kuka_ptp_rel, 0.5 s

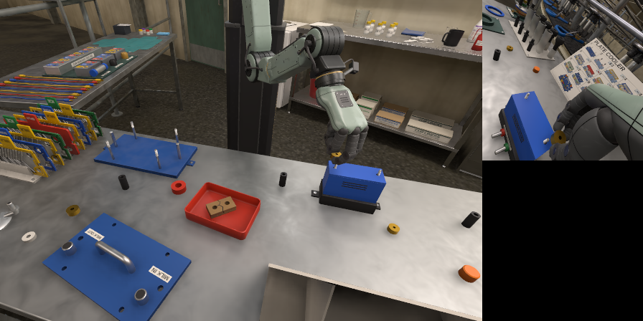R joints -34 14 108 -2 -84 2, 545 328 158, 1 -1 -100, 85 52 0, 17, tips 20 35 149, 31 73 150, 8 69 151, -13 50 71. Torso joints 715. Camera 1079 192 518, -77 -16 -62, -21 98 2

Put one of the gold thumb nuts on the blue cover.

PTP_REL {A1 -0.57, A2 0.31, A3 -0.15, A4 0.60, A5 -0.31, A6 -0.92}
GRIP(2.1)
